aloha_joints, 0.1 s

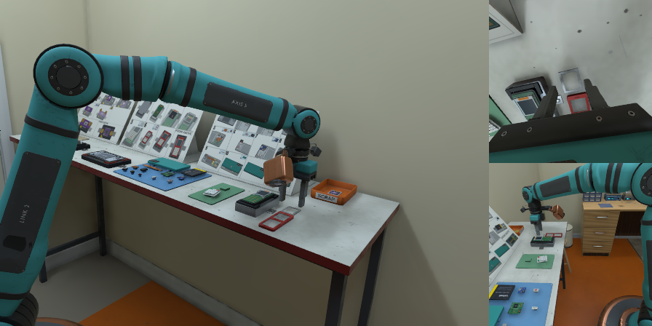R joints -6 14 91 0 75 147, 787 83 37, 0 0 -100, 63 -78 0, 51. Base. Camera 411 -744 392, 26 93 -27, 97 -25 6
[-0.113, 0.247, 1.580, 0.001, 1.317, 2.571, 0.46, 0.000, 0.000, 0.000]

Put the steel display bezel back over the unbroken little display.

[-0.114, 0.247, 1.586, -0.001, 1.309, 2.573, 0.46, 0.000, 0.000, 0.000]
